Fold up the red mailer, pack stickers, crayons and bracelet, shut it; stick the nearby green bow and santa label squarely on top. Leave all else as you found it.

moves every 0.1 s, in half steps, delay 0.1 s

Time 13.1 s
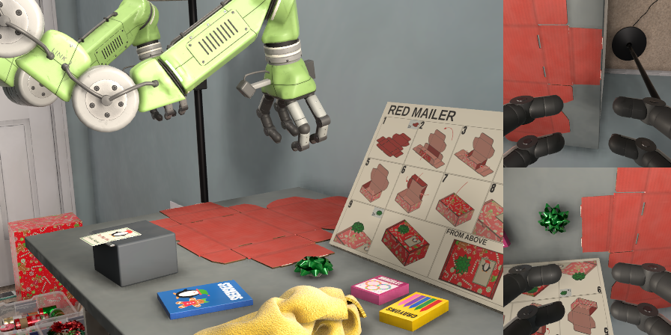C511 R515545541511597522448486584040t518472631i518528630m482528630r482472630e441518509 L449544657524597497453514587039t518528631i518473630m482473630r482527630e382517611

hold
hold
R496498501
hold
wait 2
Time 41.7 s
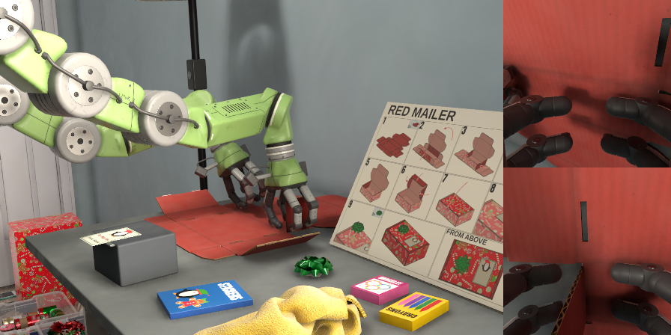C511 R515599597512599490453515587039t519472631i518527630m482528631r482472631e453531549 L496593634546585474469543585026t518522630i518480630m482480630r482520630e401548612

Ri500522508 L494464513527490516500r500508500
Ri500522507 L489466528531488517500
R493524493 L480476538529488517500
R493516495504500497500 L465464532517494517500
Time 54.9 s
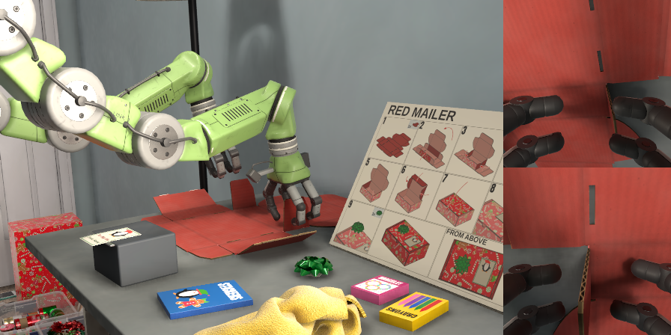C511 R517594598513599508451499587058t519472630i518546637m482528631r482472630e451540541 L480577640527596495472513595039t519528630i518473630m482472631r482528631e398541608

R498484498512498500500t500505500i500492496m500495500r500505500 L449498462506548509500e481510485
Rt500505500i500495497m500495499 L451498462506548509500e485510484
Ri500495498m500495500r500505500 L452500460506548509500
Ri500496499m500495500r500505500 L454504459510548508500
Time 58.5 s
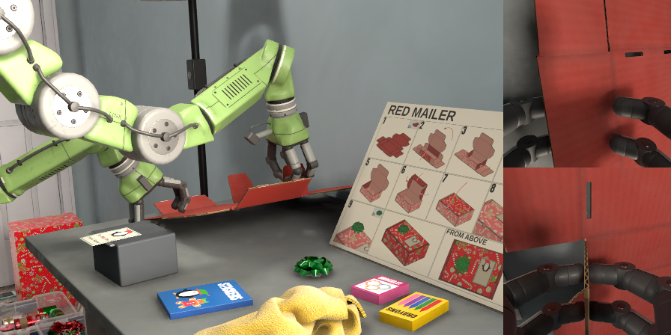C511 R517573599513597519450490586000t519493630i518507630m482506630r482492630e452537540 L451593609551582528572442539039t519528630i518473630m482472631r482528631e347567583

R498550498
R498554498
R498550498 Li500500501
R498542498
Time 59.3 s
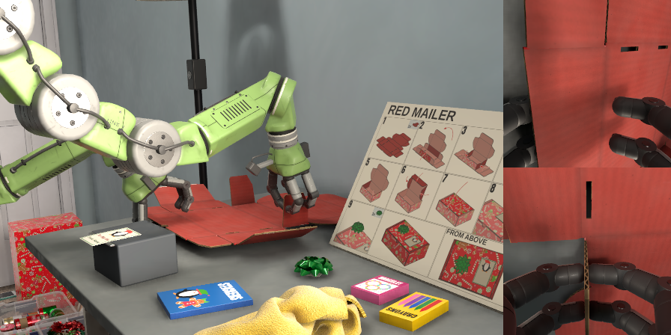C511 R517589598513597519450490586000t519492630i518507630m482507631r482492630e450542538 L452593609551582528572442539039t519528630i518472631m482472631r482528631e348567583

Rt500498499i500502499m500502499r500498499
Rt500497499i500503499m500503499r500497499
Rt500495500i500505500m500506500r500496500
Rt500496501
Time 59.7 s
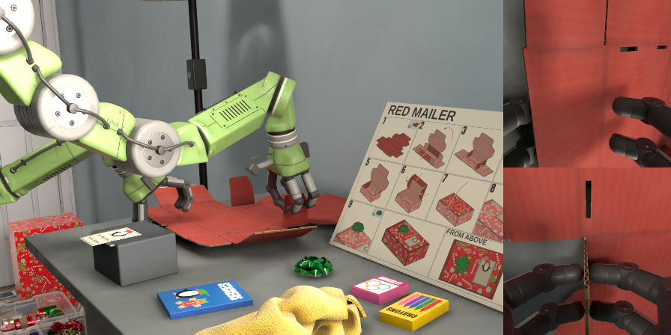C511 R517589598513597519450490586005t519490629i518510629m482509630r482489630e450542538 L452593609551582528572442539040t519528630i518472630m482472630r482528631e348567583

Ri500503501
hold
Rr500499500
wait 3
R476498488501500504500
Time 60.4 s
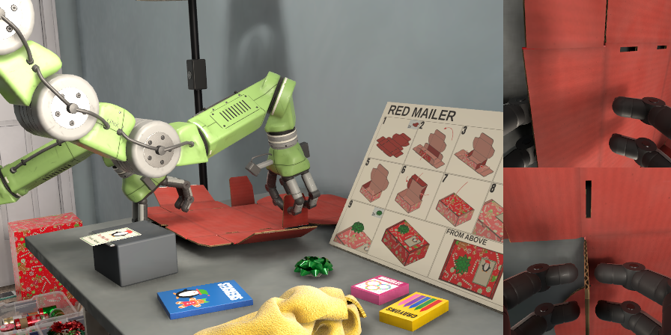C511 R517589598513597519450490586013t519486630i518514630m482514631r482486630e450542538 L452593609551582528572442539040t519528630i518472630m482472630r482528631e348567583

R453496478499500508500
R440498472500498510500
R443496477500498510500
R447506499498500513500
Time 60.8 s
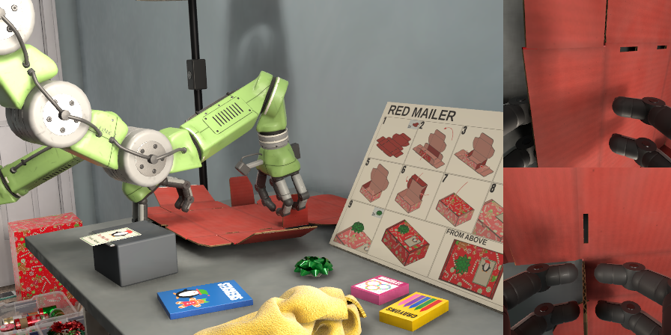C511 R509588595509598519450488586013t519486630i518514630m482514631r482485630e446546535 L452593609551582528572442539040t519528630i518472630m482472630r482528631e348567583

R456512526497500517500 L500500500
R463518543495498519500
R469520546497498517500
R476520535498500511500
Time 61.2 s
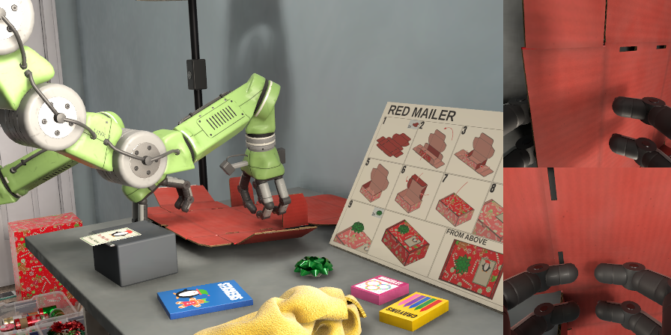C511 R500591598499598517451484586013t519486630i518514630m482514631r482485630e445545537 L452593609551582528572442539040t519528630i518472630m482472630r482528631e348567583

R483520519499500506500
R491520506
R494520499
R495520497
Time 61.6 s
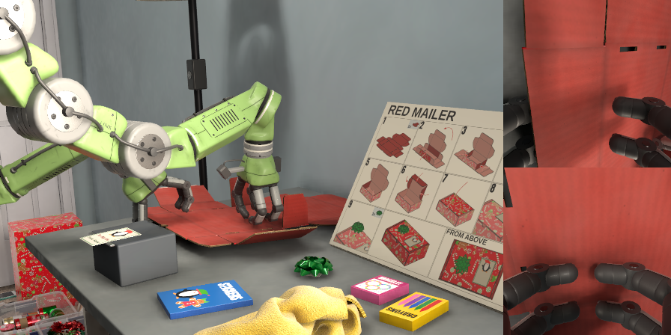C511 R496595604493598516452483586013t519486630i518514630m482514631r482485630e445543540 L452593609551582528571442539040t519528630i518472630m482472630r482528631e348567583

R495520497
R495522497 Lm500501500
R493524497
R493530497t499498503
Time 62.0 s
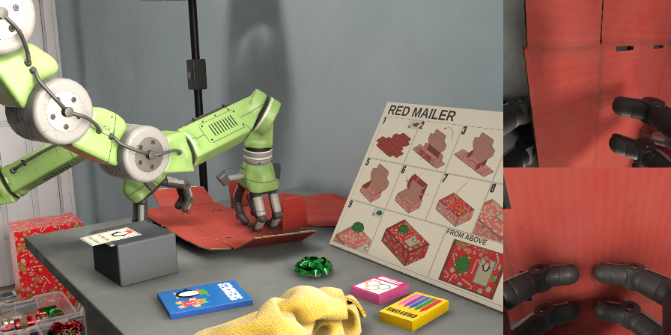C511 R496598603493598516452483586012t519487629i518514630m482514631r482485630e445544540 L452593609551582528572442539040t519528630i518471631m482471631r482528631e348567583

R491536497t499497505 L500494500i500502500
Rr500499502 L505484503m500503499
Rt499495506i500501501 L513472506i500503499m500504498
Rt500494507r500498503 L520466511i500504498
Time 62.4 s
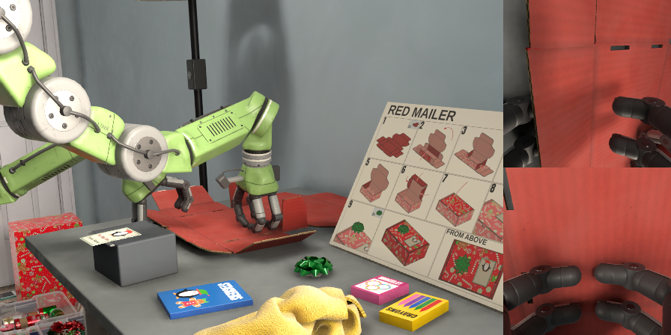C511 R496599603494599515452484586010t518488627i518514630m482514631r482487629e445544540 L452593609551581528571442539042t519528630i518470632m482469632r482528631e349567583

Rt500493508 L527464514i500505498m500506497
Rr500497504 L531468515497500505500i500506497
Rt500492509 L537474516495500507500m500507497
L542482517493500509500i500506497m500507497
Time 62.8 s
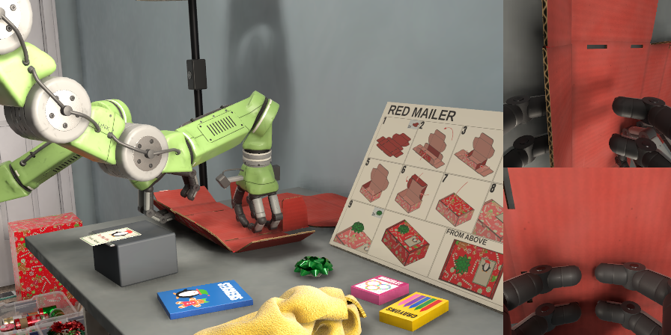C511 R496599603495599515452484586011t518488627i518514630m482514631r482486629e445544540 L456587612550582528572443539042t519528630i518470632m482469632r482528631e356567584

Rt500490509r500497504 L542488519494498511500i500506497m500507497
R491532493 L540496521493498516500i500505498m500507497
Rt500489509 L540502521491500518500
Rt500488509 L540508519489500518500m500507498
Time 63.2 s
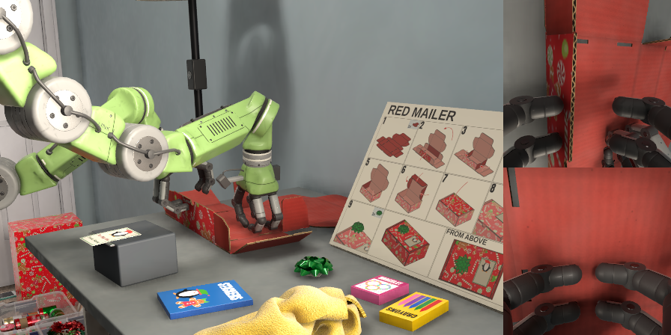C511 R496599604495599516452483586010t518489629i518515631m482514631r482486630e445544540 L464585616543587524576450542038t519528630i518473629m482471630r482528631e369564587

Rt500487509 L536516520489500518500i500502500
Rr500497504 L531520517489500518500
Rt500486509 L527522516491498518500i500500501
Rt500485509 L520522513i500498501m500504500
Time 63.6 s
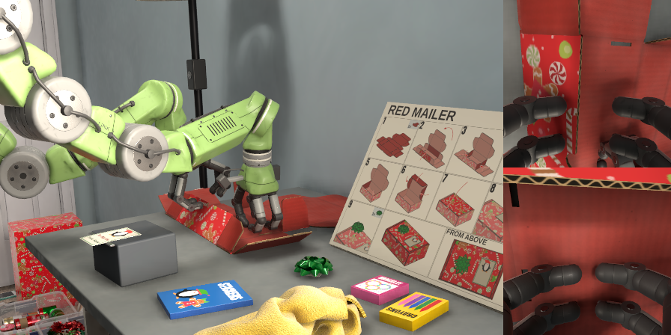C511 R496599604495599516452483586011t518489629i518515631m482514631r482486630e445544540 L471587619532593517582464545036t519527630i518476629m482474629r482528631e382559591

L514520508499500504500i500497502
Rt500484509r500497504 L509518505m500504501
Rt500484509 L507516505i500498502m500504502
Rt500484508 Li500497503
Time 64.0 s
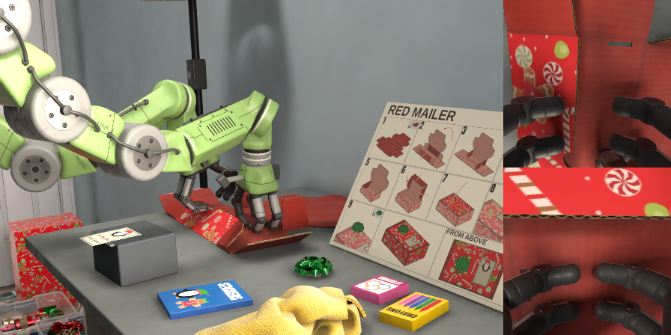C511 R496599604495598517452483586012t518487630i518515631m482514631r482485631e445544540 L473589621528595515583469545037t519527630i518474629m482473628r482528631e387558593

Lm500503503
Rt500483509r500498503 Li500497503
Li500497503
Li500497503m500503503
Rr500499503
Rt500483509 Li500497503
Rr500499502 Lm500503503
Li500497503
Rt500483509r500500502
Rt500482509 Li500496503m500504503
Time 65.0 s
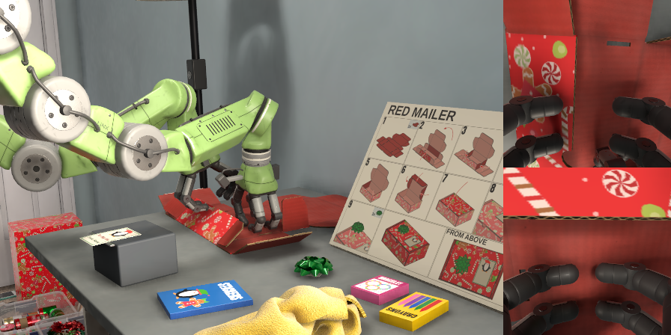C511 R496599604495598517452483586013t518486630i518515631m482514631r482485631e445544540 L473589621528595514583469545039t519528630i518472630m482472630r482528631e387557593

hold
Lm500504503
hold
Rr500500501 Li500497503m500504503
Lm500503503
Rt500482509
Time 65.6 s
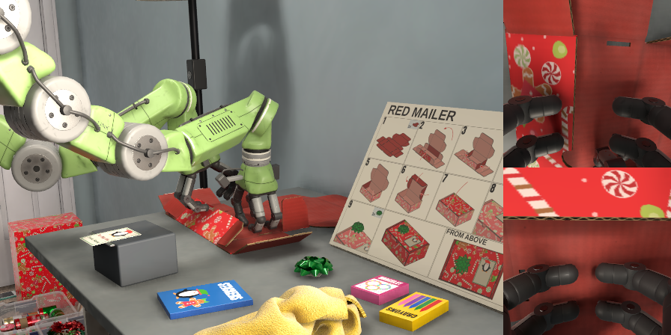C511 R496599604495598516452483586013t518486630i518515631m482514631r482485631e445544540 L473589621528595514583469545040t519528630i518471631m482472631r482528631e387557593

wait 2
Rr500500501 Li500498502
Rt500495503i500496498m500497498r500504498 Lm500503502
Rt500501499i500492496m500492496r500508496
Rt500505498i500489494m500489494r500511494
Ri500493496m500493496r500507496 Li500499502
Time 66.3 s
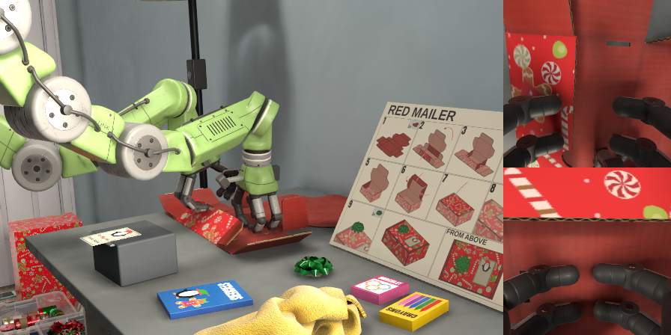C511 R496599604494599516452483586011t518487628i518513630m482513630r482487630e445544540 L473589621528595514583469545040t519528630i518471631m482472631r482528631e387557593

Rt500501502i500499500m500499500r500501500
Rt500499503i500504502m500503502r500498502 Li500499501
Rt500498503i500505503m500504503r500496503
Rt500497503i500505502m500504502r500495502
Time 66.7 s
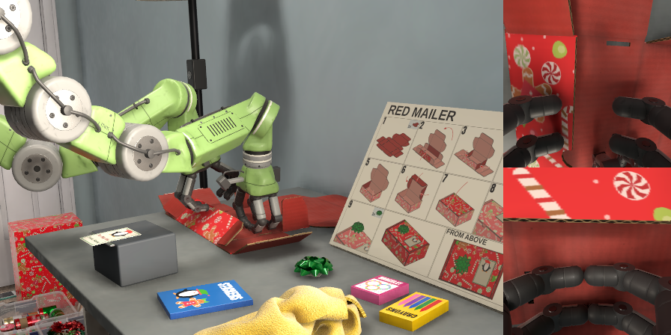C511 R496600603495599515451484586000t518490627i518507627m482508627r482493627e445544540 L473589621527595514584469545040t519528630i518471631m482472631r482528631e387557593

Ri500504502r500495503
Rm500502501r500495503 Lm500502502
Rt500497504i500502501m500502501r500495503 Li500500501
hold
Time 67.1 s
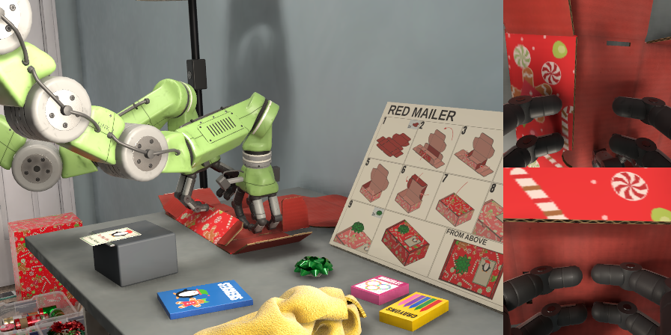C511 R496600603495599516451484586008t518489627i518512629m482512630r482492628e445544540 L473589621528595514584469545040t519528630i518471631m482472630r482528631e387557593

Lm500502502
Rr500495502
Rm500501500
hold
hold
Ri500501500r500496502
hold
Li500501501
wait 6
Lm500501503
hold
hold
hold
hold
hold
Li500502500
hold
hold
hold
Lm500501504
L500516502500498502500
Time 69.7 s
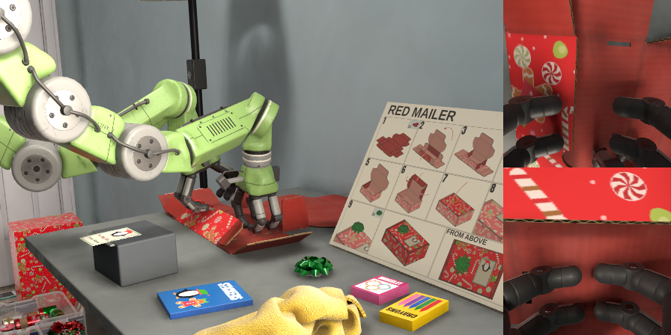C511 R496600603495599515451484586009t518489627i518513630m482513630r482490628e445544540 L473589621528595514583469546040t519528630i518472631m482472630r482528631e387557593

L487506494496498511500
L471496485491498520500m500500503
L457492477490500522500i500500501m500497503
L450494472489500520500i500499500m500496502
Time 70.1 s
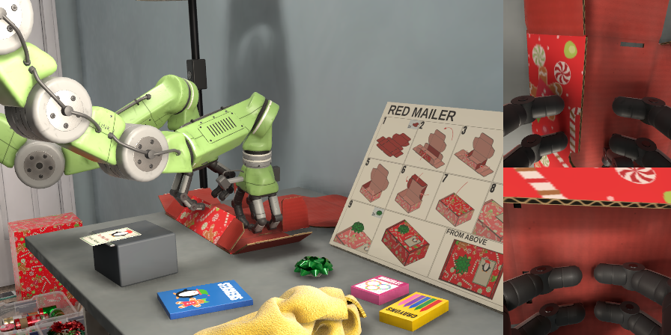C511 R496600603495599515451484586009t518489627i518513630m482513630r482490628e445544540 L469588619519598510585478547038t519528630i518473631m482474633r482528631e388556594

L448504470493500516500m500497500
L453510474494500511500e474506490
L469510483m500500498e481508495
L489506494499500504500m500501497e494502499
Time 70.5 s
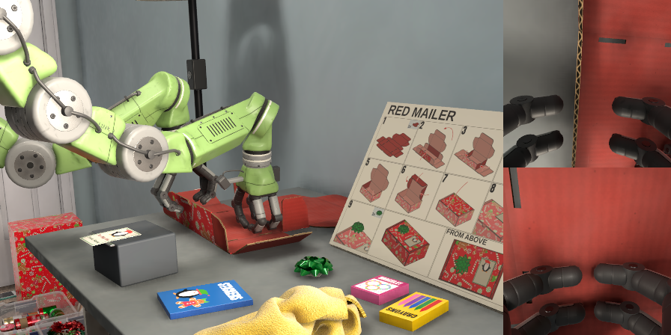C511 R496600603495599515451484586009t518489627i518513630m482513630r482490628e445544540 L459588613511599505587488548039t519527630i518473631m482471633r482528631e384555592

Lm500501498e500498500
L500502500
L500500502t500497500i500503500m500503500r500497500
L507498507500502502500t500492500i500508500m500509500r500492500
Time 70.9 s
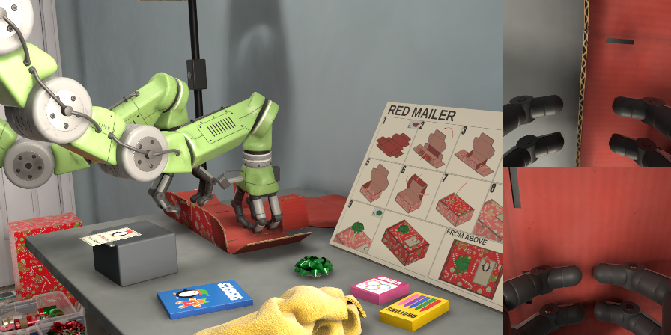C511 R496600603495599515451484586009t518489627i518513630m482513630r482490628e445544540 L459589613510599505587489548039t519528630i518473631m482472631r482528631e384555592

L517496513498506502500t500489500i500512500m500512500r500488500
L520496519498508502500t500491500i500507500m500507500r500490500
R491524495i500501501 L517496517498506502500t500501500i500505500m500500499r500495500
R491508495t500494504i500504501m500504501r500493503 L510500510t500501500i500500499m500498499r500495500
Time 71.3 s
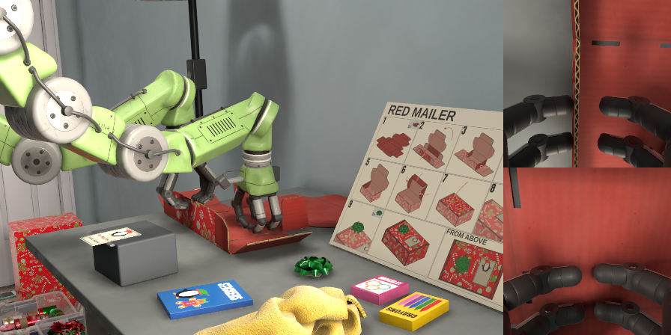C511 R496600603495599515451484586009t518489627i518513630m482513630r482490628e445544540 L461588616508600504589491545019t519516631i518482631m482481631r482517631e387554593

R491484493t500488505i500510501m500510501r500487503 L500502502t500499500r500495500
R490456488504504501500t500484504i500513500m500513500r500484502 L493502497t500496500i500500499r500495500
R489430482508506499500t500487502m500511500r500488501 L491500493t500495500r500495500
R485416470510506496500t500494501i500506500r500493500 L489500494t500496500r500495500
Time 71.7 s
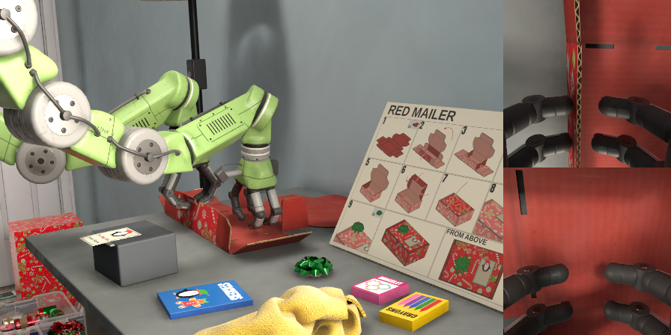C511 R495594602494598517453483586033t518475632i518524631m482524630r482477631e444545539 L462588616508600504589492544018t519516631i518481630m482479630r482511631e388553594

R480416457512506498500t500498500 L491502493t500497500r500495500
R477426439515504505500t500500499m500501500 L493504495t500497500r500495500
R473442426518500511500e486514444 L493504495t500497500
R462460419519498515500 L493504497t500497500
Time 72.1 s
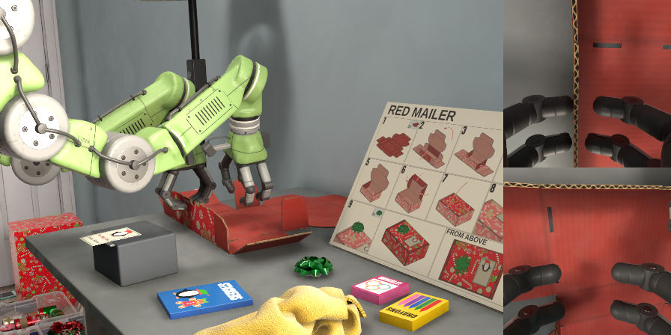C511 R490578593495596527456474586040t518472631i518528631m482528631r482472631e440547531 L460589615508600504589491544014t519511631i518481630m482479630r482506631e386554593

R447474420519498517500e460506432 L493502497t500497500e498504500
R434490424517498517500e472500458 L493500497t500497500e498506500
R425502430517498517500 Lt500497500
R420510435517500517500 Lt500497500
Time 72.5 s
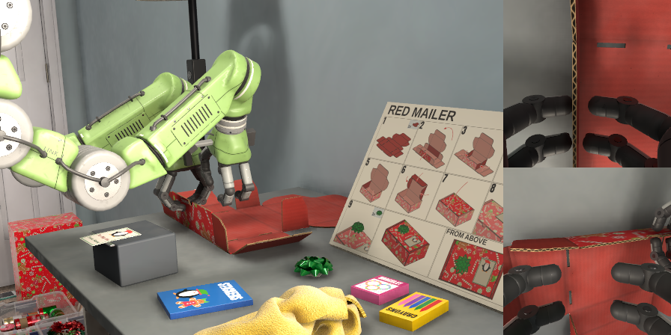C511 R479573577485591539458458581040t518472631i518528631m482528631r482472631e432550518 L459589615508600504589491544010t519508631i518481630m482479630r482504631e385555593

R423510442517500515500 Lt500501500i500501500m500501500r500499499
R451506464510498510500 Lt500498498i500506498m500507498r500494497
R481502485 Lt500494495i500513494m500514494r500488492
Lt500489492i500519489m500519490r500482487
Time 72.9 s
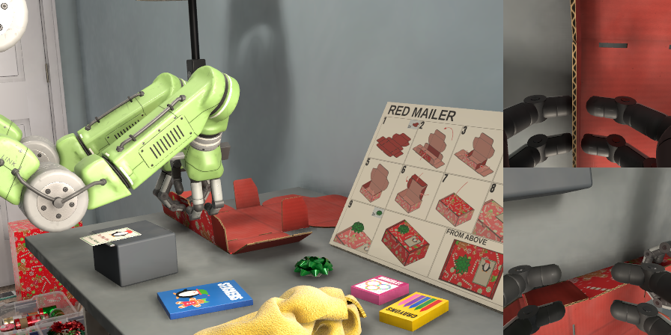C511 R466574568478585548462447576040t518472631i518528631m482528631r482472631e418554507 L459589615508600504589491544006t519506630i518484630m482483629r482501629e385555593

Li500517490
R498500500 Lt500495496
hold
R498512500 L498502498
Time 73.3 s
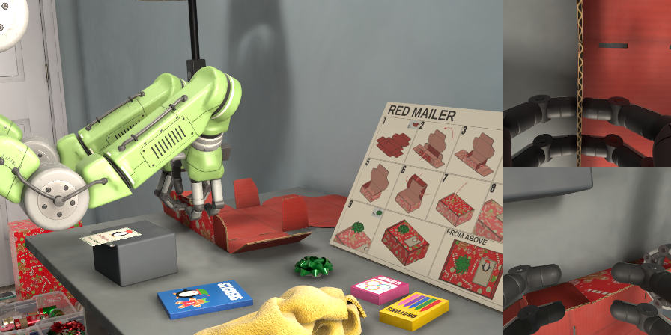C511 R466575568477585547462447576040t518472631i518528631m482528631r482472631e419554507 L459589615508600504589491545000t519501627i518486629m482486628r482501628e385555593

R500532502 L496510499
R503548504e493518497 L496514499
R503552504 L493520497t500495497
R509542505 L493522497
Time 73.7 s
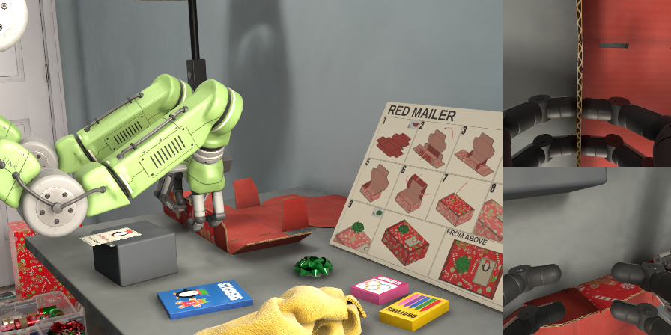C511 R467582568477585547462447576040t518472631i518528631m482528631r482472631e418556506 L459590615509600504589491545000t519501626i518486628m482486628r482501628e385556593

R522520510
R531504515 L496522499
R533500517500502500500 Lt500495497i500516492
R534500518
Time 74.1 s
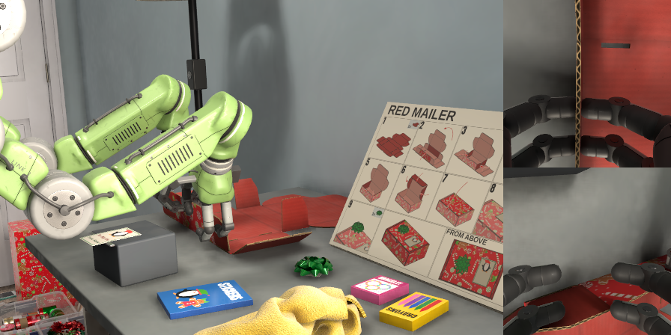C511 R471586570477585547462447576040t518472631i518528631m482528631r482472631e421558508 L459590615509600504589490545000t519501626i518486628m482486627r482501627e385556593

R532500523
R531498527
R530498531
R525498536
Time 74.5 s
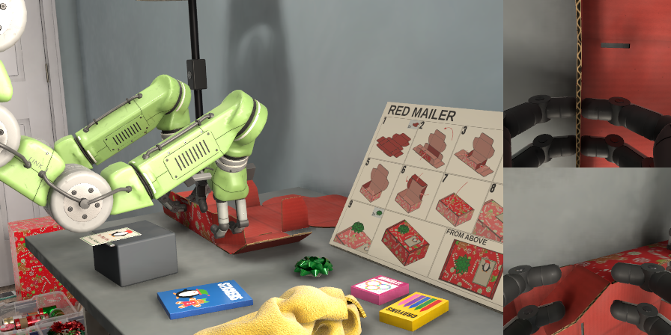C511 R478586575477585548463447576040t518472631i518528631m482528631r482472631e427556511 L459590615509600504589490545000t519501626i518486628m482486627r482501627e385556593

R521500539
R515500540
R511500539
R507500537
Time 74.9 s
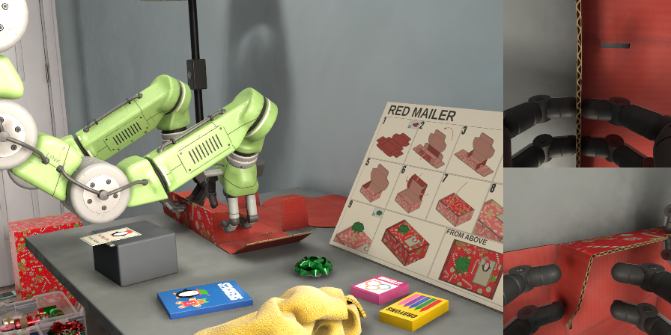C511 R482586583477585547463447576040t518472631i518528631m482528631r482472631e433555516 L459590615509600504589490545000t519501626i518486628m482486627r482501627e385556593

R505498538
R500498536
R494500536
R485500531
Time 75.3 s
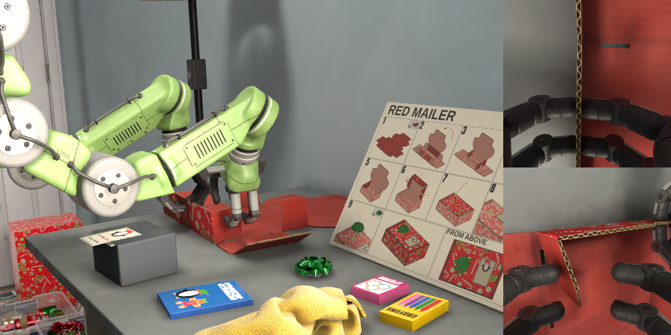C511 R482586591477585547463447576041t518471631i518528631m482528631r482472631e435553520 L459590615509600504589490545000t519501626i518486628m482486627r482501627e385556593

R478500524t500502499
R473500517
R471500511
R477500506
